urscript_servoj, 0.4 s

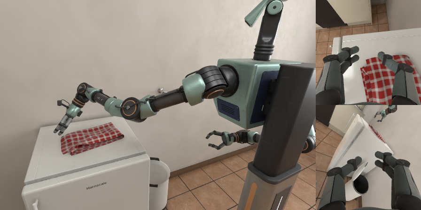R joints -35 3 106 93 -69 -63, 277 -32 845, 32 94 -12, 70 -15 70, 30, tips 0 -24 145, 12 23 147, -12 23 146. L joints 43 45 48 -5 -84 143, 496 780 983, -9 63 -77, 98 -7 -17, 44, tips 0 31 145, 12 -29 146, -12 -30 147. Torso joints 734. Camera -395 687 1419, 83 -43 -35, -44 -90 4
servoj([-0.6066, 0.0589, 1.8451, 1.6218, -1.2073, -1.0990]) # right
rq_move(194) # right
set_thumb([0.000, -0.024, 0.145]) # right
set_index([0.012, 0.023, 0.147]) # right
set_middle([-0.012, 0.023, 0.146]) # right
servoj([0.7486, 0.7914, 0.8419, -0.0835, -1.4727, 2.4877]) # left
rq_move(167) # left
set_thumb([0.000, 0.031, 0.145]) # left
set_index([0.012, -0.029, 0.146]) # left
set_middle([-0.012, -0.030, 0.147]) # left
set_torso([0.734])

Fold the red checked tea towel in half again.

servoj([-0.6499, 0.0743, 1.9987, 1.5935, -1.1956, -0.9819]) # right
rq_move(193) # right
set_thumb([0.000, -0.024, 0.146]) # right
set_index([0.012, 0.024, 0.146]) # right
servoj([0.7503, 0.7929, 0.8492, -0.0829, -1.4807, 2.4850]) # left
rq_move(165) # left
set_index([0.012, -0.030, 0.146]) # left
set_middle([-0.012, -0.030, 0.146]) # left
set_torso([0.696])
